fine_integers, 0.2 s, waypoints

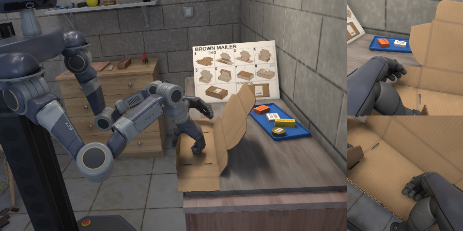R 521 -81 865, -35 14 -93, 93 14 -33, 59, tips 16 6 124, 21 80 125, 4 80 123, -11 79 120, -28 82 109. L 587 98 887, 39 -62 -68, -91 -40 -16, 78, tips 16 0 124, 21 -93 125, 4 -93 125, -13 -94 122, -28 -95 107. Base. Camera 570 -968 1390, -8 91 -41, 99 5 -9
52137,-8103,86510,-18393,-20718,1833,5923,1583,575,12448,2081,7957,12542,411,8039,12293,-1132,7908,12001,-2750,8185,10914,58654,9831,88697,21485,-15107,10546,7796,1595,-5,12418,2100,-9290,12527,386,-9312,12512,-1283,-9406,12176,-2800,-9486,10705,0,0,0

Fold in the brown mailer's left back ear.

51538,-8248,84723,-18218,-20323,2250,6151,1486,792,12499,2083,8507,12590,407,8510,12500,-1241,8107,12150,-2760,8188,10912,59764,11874,87425,20380,-16722,8688,7835,1631,21,12389,2097,-9306,12525,390,-9328,12513,-1305,-9434,12170,-2806,-9508,10754,15,40,3
